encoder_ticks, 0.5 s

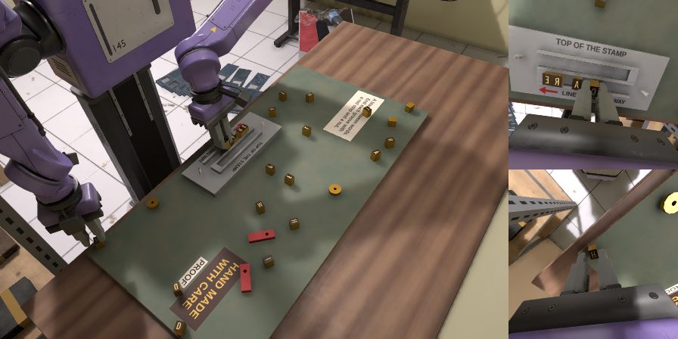R joints 156 14 -20 134 -8 -22 24, 337 -364 54, -1 0 -100, 49 87 0, 19. L joints 106 14 66 116 -69 -79 -56, 370 -19 57, 14 0 -99, 3 -100 0, 13. Torso joints 712. Camera 871 -423 687, -46 46 -76, 76 64 -8
3826,2213,1816,3578,1952,1797,2316,19,3260,2206,2802,3362,1262,1149,1416,13,712

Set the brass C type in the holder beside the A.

3826,2213,1816,3578,1952,1797,2316,19,3219,2237,2814,3316,1344,1132,1321,6,712
